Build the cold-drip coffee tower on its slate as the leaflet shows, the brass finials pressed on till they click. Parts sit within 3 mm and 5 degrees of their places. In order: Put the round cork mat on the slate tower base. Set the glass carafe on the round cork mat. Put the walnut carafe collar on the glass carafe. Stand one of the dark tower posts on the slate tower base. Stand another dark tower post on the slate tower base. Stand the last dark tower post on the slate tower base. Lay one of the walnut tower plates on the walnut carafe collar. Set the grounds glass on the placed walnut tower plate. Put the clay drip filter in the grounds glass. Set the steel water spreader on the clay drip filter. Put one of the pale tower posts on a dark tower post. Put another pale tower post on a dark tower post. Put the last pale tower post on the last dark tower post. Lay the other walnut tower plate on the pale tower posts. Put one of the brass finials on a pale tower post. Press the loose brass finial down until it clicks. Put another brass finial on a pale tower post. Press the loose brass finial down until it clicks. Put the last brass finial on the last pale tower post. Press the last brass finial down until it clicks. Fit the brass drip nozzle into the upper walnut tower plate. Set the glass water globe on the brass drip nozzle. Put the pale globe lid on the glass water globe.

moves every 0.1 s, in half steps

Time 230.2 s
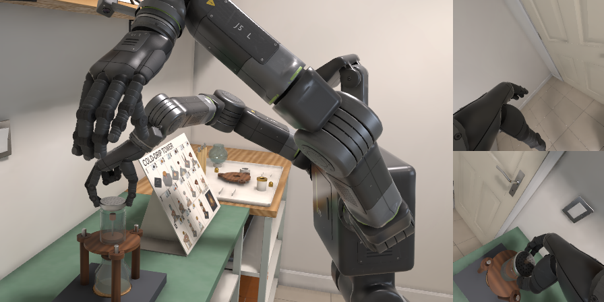C513 R443586495499600499401499488051t515512624i524579625m506577625r490542556l478542551e501544571 L467529396500600500543500590096t515512623i521394624m504394625r487393622l472396602e542526415

R503506503
R506506502
R503508503
R503506503
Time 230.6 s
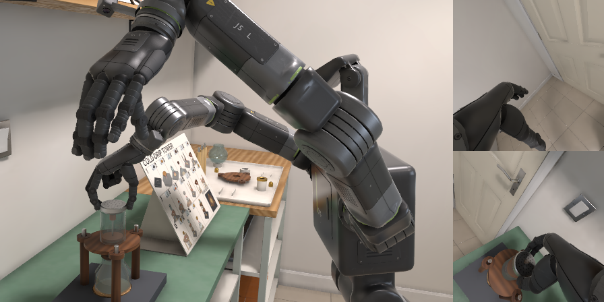C513 R443588495499600499401499488051t515512624i523579625m506577625r490543556l478542550e501545572 L467529396500600500543500590096t515512623i521394624m504394625r487393622l472396602e542526415

R501506503
R501504503
hold
hold
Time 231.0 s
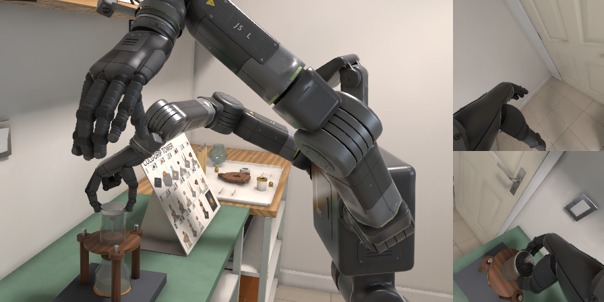C513 R443589495499600499401499488052t515512625i524579626m506578626r490543556l478542550e501545572 L467529396500600500543500590096t515512623i521394624m504394625r487393622l472396602e542526415

hold
R503496503t501508500i500495500m500496500
Rt499500500i500499500m500499500
Rt500499500i500501500m500501500
R502496501t500499500i500502500m500502500
Rt500499500i500503500m500502500
Rt500498500i500503500m500503500
Rt500496500i500505500m500507500r500499504l500499503
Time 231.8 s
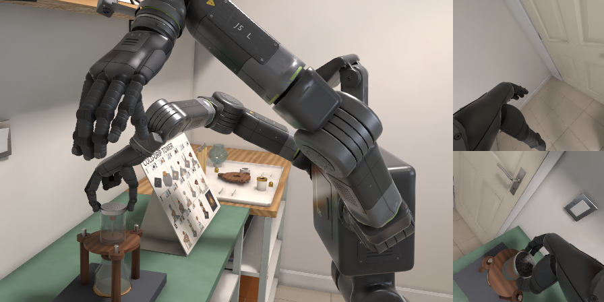C513 R443589495499600499401499488057t515509625i524583626m506580626r490543556l478542550e501545572 L467529396500600500543500590096t515512623i521394624m504394625r487393622l472396602e542526415

Rt500497500
R503496503t500499500r500498507l501498506
R503488503r500500504l501499503
R503476503t500502500i500499500m500498500r500499506l501499505
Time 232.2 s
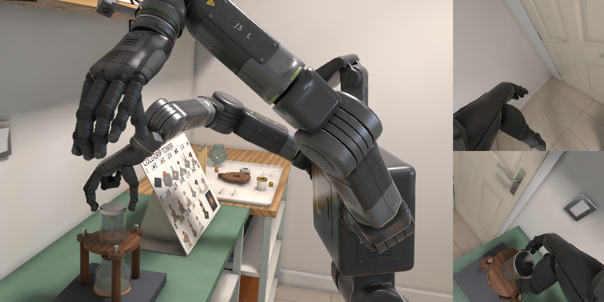C513 R443588495499600499401499488064t515507624i524586626m506586626r490541563l479540556e501545572 L466529396500600500543500590096t515512623i521394624m504394625r487393622l472396602e542526415

R505454510498502499500t500507500i500494500m500492500e508480497
R509434521498504499500t500512500i500489500m500488500e513470505
R520430547499508502500t500511500i500489500m500488500l500500501e517462533
R530444576500510500500t500510500i500489500m500494500e518464563
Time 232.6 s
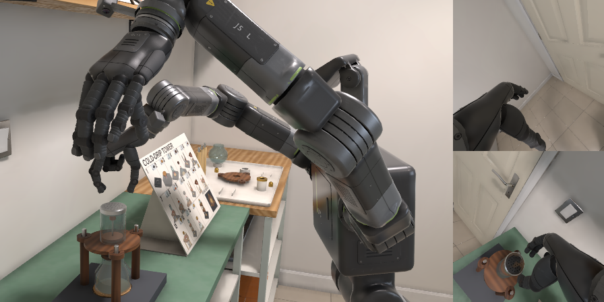C513 R445577499499600499400499491043t515517625i524576626m506575626r490540566l479539559e503539575 L467529396500600500543500590096t515512623i521394624m504394625r487393622l472396602e542526415

R539462599500514500500t500503500i500494500m500495500
R541478608500516500500t500503500i500496500
R544492607501516498500m500498499
R544500607501516498500t500507499i500496499m500496499r500500498l500500499e528494593
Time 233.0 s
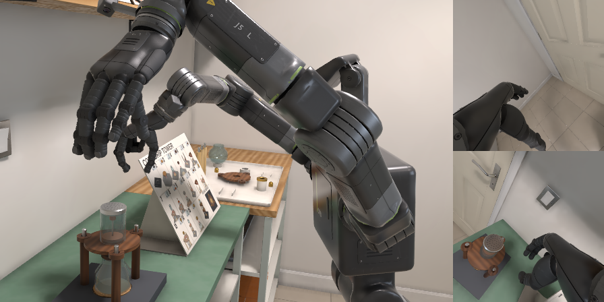C513 R452572520498600499400498501033t515522625i524570626m506570625r490540566l479539559e508535594 L467529396500600500543500590096t515512623i521394624m504394625r487393622l472396602e542526415

R544504607501516498500t500502500i500500499m500499500r500500499l501500500e533498592
R543508609501516498500i500501500e535504591
R543508609501516498500m500502500r500500501l500500501e539510588
R543510609501516498500m500501500e544514586
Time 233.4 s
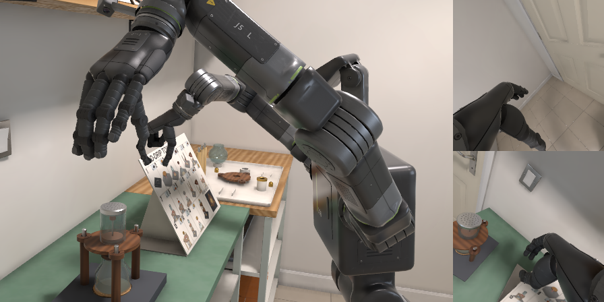C513 R461573542498600499401498512030t515525625i524570625m506569625r490540566l479539559e516535613 L467529396500600500543500590096t515512623i521394624m504394625r487393622l472396602e542526415

R544510607503516499500e547518583
R543508609502516501500e552520581
R543508609500516500500e557526580
R544508607501516498500e559530575
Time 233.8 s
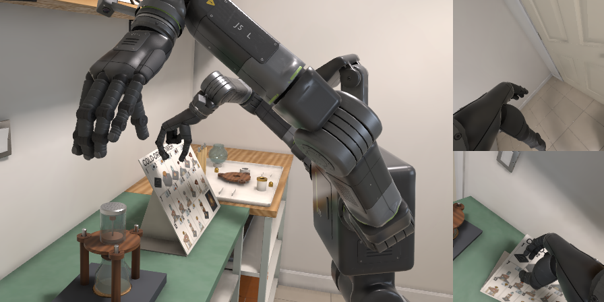C513 R470575564497600499403497523030t515524625i524570625m506570625r490540566l478539560e527540631 L467529396500600500543500590096t515512623i521394624m504394625r487393622l472396602e542526415

R544508607501516498500e562536572
R542508607501516498500e564542566
R541508608500516500500e570548564
R542510607503516499500e568552557
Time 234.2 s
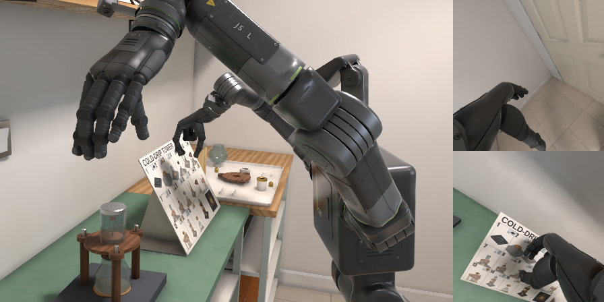C513 R478578586498600500406498534030t515524625i524570625m506570625r490540566l478539560e541549645 L467529396500600500543500590096t515512623i521394624m504394625r487393622l472396602e542526415

R543506605502516501500e570556551
R543508605503516499500e574556546
R540508608500516500500
R538508607500516500500
